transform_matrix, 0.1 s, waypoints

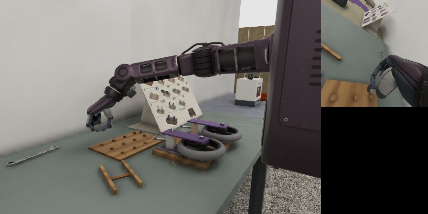R 627 -97 79, 1 0 -100, 48 88 0, 4, tips 15 26 91, 15 47 92, 6 37 54, -8 35 48, -18 34 44. Base. Camera 70 345 307, 57 -80 -21, -81 -58 1
matrix: -0.879 0.478 0.008 0.627 0.478 0.879 -0.003 -0.097 -0.008 0.001 -1.000 0.079; gripper: 0.004; thumb: 0.015 0.026 0.091; index: 0.015 0.047 0.092; middle: 0.006 0.037 0.054; ring: -0.008 0.035 0.048; little: -0.018 0.034 0.044
base: 0.000 0.000 0.000

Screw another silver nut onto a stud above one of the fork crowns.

matrix: -0.966 0.257 0.003 0.598 0.257 0.966 -0.003 -0.087 -0.003 -0.002 -1.000 0.075; gripper: 0.000; thumb: 0.015 0.029 0.089; index: 0.017 0.043 0.090; middle: 0.006 0.037 0.055; ring: -0.008 0.035 0.049; little: -0.018 0.034 0.045
base: 0.000 0.000 0.001
